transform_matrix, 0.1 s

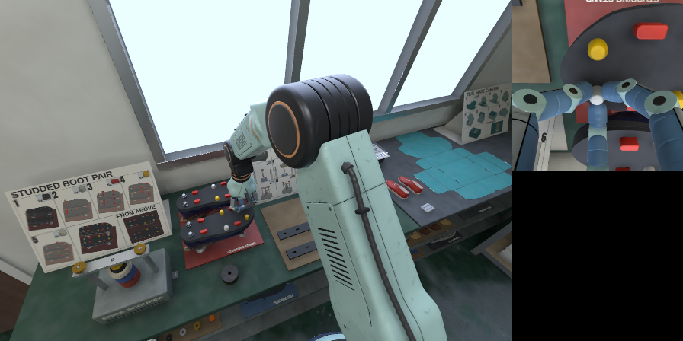R 512 58 148, 0 0 -100, 50 87 0, 10, tips 0 -14 145, 11 6 146, -11 7 146. Base. Camera 47 181 767, 69 -26 -68, -35 -94 0
matrix: -0.869 0.495 0.003 0.512 0.495 0.869 0.003 0.058 -0.001 0.004 -1.000 0.148; gripper: 0.010; thumb: 0.000 -0.014 0.145; index: 0.011 0.006 0.146; middle: -0.011 0.007 0.146
base: 0.000 0.000 0.000

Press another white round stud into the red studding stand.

matrix: -0.869 0.495 0.002 0.512 0.495 0.869 0.003 0.057 0.000 0.003 -1.000 0.139; gripper: 0.000; thumb: 0.000 0.005 0.135; index: -0.012 -0.008 0.129; middle: 0.010 -0.007 0.130
